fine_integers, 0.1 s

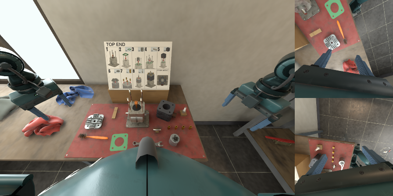R 332 -362 266, 1 0 -100, -94 -35 -1, 110. L 356 368 267, 1 0 -100, -78 63 -1, 75. Base. Head 0 46. Camera 110 -1 591, 70 0 -72, 0 -100 0
33206,-36235,26566,-25805,17855,-86,11000,35551,36804,26714,-13563,28259,-129,7500,0,0,0,-15,8010

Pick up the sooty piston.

33186,-36179,26602,-25811,17859,-99,11000,35450,35905,26414,-13565,28261,-145,7500,-3,37,0,-16,8008
